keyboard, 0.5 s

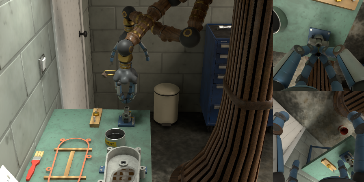R -42 768 1985, 0 100 0, 4 0 -100, 195, tips 0 -110 179, 109 0 179, 0 109 179, -109 0 179. L -57 850 1619, 0 100 0, -82 0 57, 12, tips 0 16 179, 16 0 179, 0 -16 179, -16 0 179. Camera 995, 0 45 90, 100 0 0

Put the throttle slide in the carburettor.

L> d1 f9 q1 x12
